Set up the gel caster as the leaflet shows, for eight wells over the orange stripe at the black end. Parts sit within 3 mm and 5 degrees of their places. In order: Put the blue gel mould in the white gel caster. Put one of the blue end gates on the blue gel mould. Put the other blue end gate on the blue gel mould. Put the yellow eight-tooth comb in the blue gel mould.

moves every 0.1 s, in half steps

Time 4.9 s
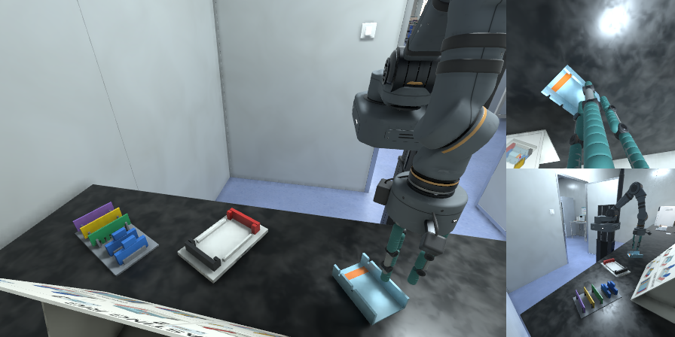C530 R570609329500600500593500536041e579481351

R500500500
hold
hold
R500506500
R500514500
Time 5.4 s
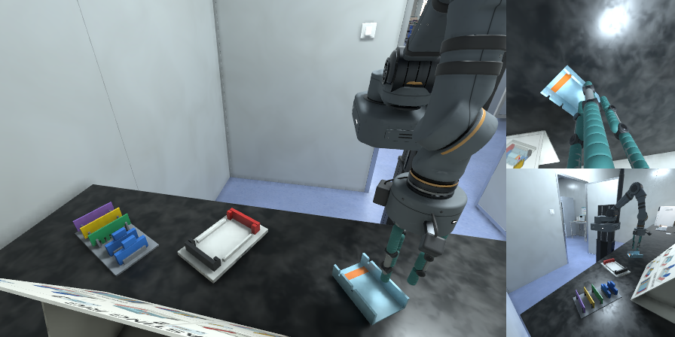C530 R570610329500600500593500535041e579481351

R500522500
R500528500
R500528500
R500524500
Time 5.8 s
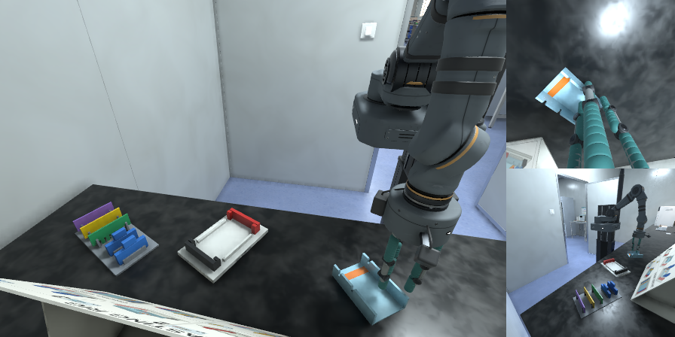C530 R570615329500600500593500536041e578485347

R500520500
R500516500
R498512499
R500508500
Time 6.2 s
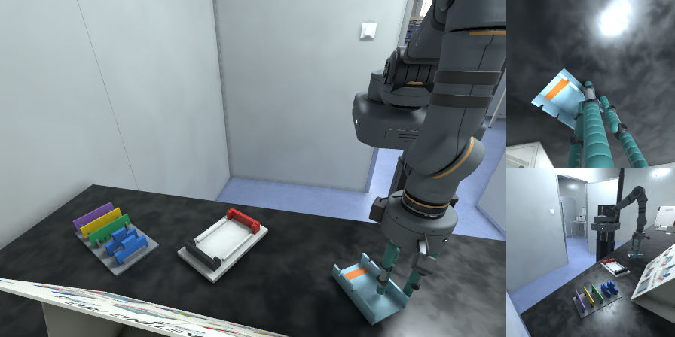C530 R570619329500600500593500536041e577489345

R500504500
hold
hold
R499500502500500500460
hold
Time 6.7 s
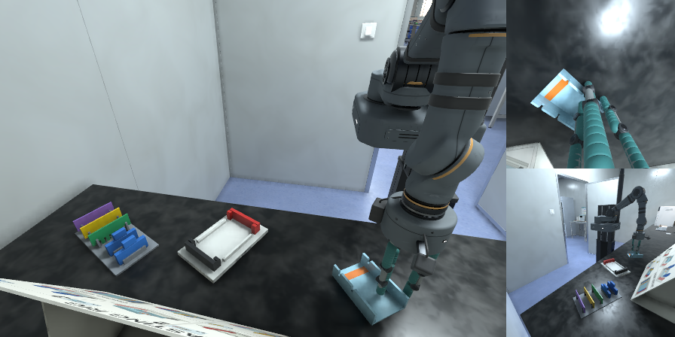C530 R570619329500600500593500536040e577489345

R500500500
hold
hold
hold
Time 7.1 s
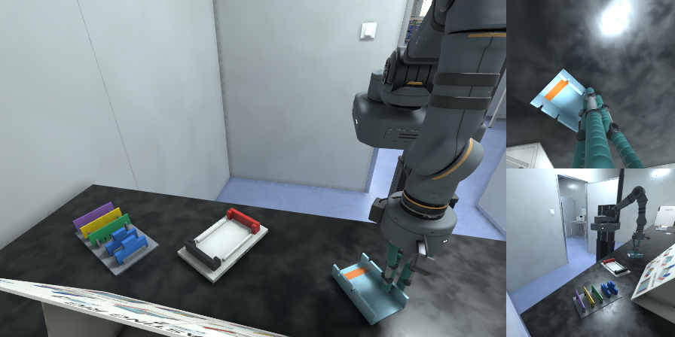C530 R570619329500600500593500535012e577489345

hold
hold
hold
hold
R500494500
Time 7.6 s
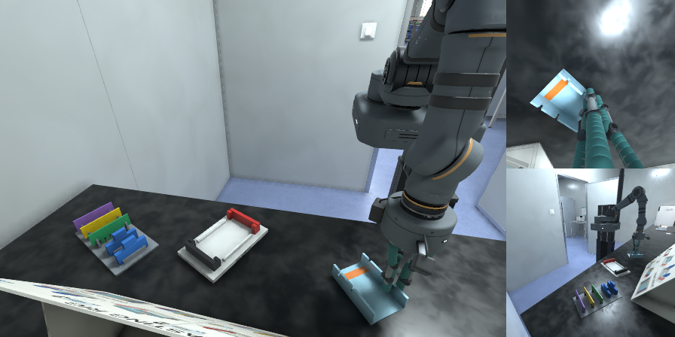C530 R570619329500600500593500535011e577489345

R500484500500498500500
R498464503500492500500
R496448509500486500500
R491446516500470500500
